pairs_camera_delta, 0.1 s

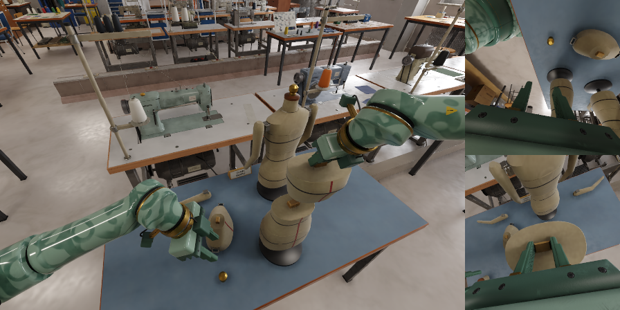R 221 12 516, -11 34 94, 97 -17 17, 32. L -50 227 509, 49 65 58, 0 -67 75, 42. Base. Head -2 41. Camera 768, 0 -75 -66

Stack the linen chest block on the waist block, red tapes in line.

R: position x=-34 y=+24 z=-3 rotation rx=-1.0 ry=-5.2 rz=-3.9 grip=-31 | L: position x=+0 y=+0 z=+0 | base forward=+0 left=+0 turn_left=+0.0
